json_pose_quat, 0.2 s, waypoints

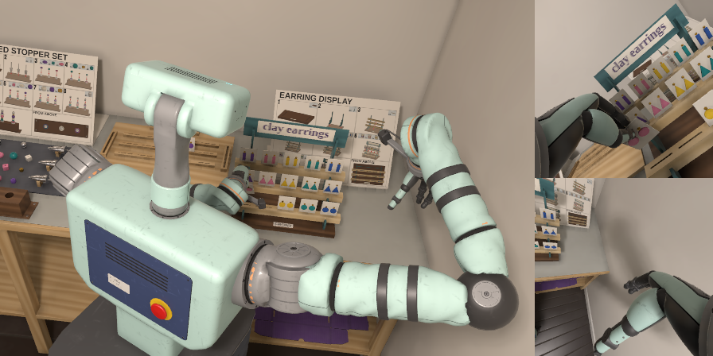R 358 -352 422, -23 13 -96, 84 -48 -26, 81, tips 13 -10 103, 18 89 104, 3 90 105. L 466 85 161, 48 10 -87, -77 -43 -47, 0, tips 13 -34 104, 17 -43 105, 3 -44 105. Base. Camera -461 -389 1089, 69 30 -65, 49 -87 11
{"right": {"position": [0.358, -0.352, 0.422], "rotation": [0.116, -0.857, -0.498, 0.066], "gripper": 0.081, "thumb": [0.013, -0.010, 0.103], "index": [0.018, 0.089, 0.104], "middle": [0.003, 0.090, 0.105]}, "left": {"position": [0.466, 0.085, 0.161], "rotation": [0.174, -0.824, 0.506, -0.186], "gripper": 0.000, "thumb": [0.013, -0.034, 0.104], "index": [0.017, -0.043, 0.105], "middle": [0.003, -0.044, 0.105]}, "base": [0.000, 0.000, 0.000]}

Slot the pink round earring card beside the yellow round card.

{"right": {"rotation": [0.114, -0.855, -0.502, 0.067]}, "left": {"position": [0.483, 0.027, 0.125], "rotation": [0.177, -0.820, 0.507, -0.198], "thumb": [0.014, -0.042, 0.101], "index": [0.017, -0.037, 0.102], "middle": [0.003, -0.043, 0.104]}, "base": [0.000, -0.001, 0.001]}
